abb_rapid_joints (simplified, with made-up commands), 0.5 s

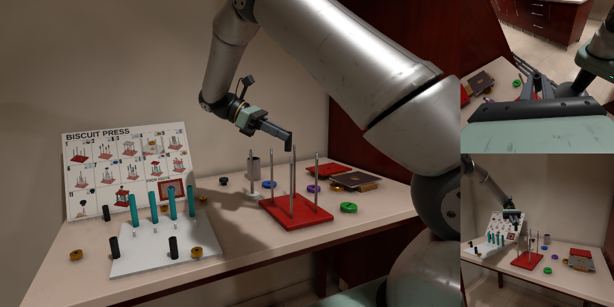R joints -25 41 -22 86 -27 103 -40, 481 -38 257, -60 -66 -45, -74 67 0, 16. Torso joints 517. Base. Camera -114 316 387, 92 -31 -24, -34 -94 -6
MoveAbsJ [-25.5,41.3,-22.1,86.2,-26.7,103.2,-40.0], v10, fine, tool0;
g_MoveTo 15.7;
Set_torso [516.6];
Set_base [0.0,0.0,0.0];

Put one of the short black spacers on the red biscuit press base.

MoveAbsJ [-24.9,43.4,-22.2,86.4,-28.3,102.9,-40.2], v40, fine, tool0;
g_MoveTo 0.1;
Set_base [0.0,-0.1,0.0];
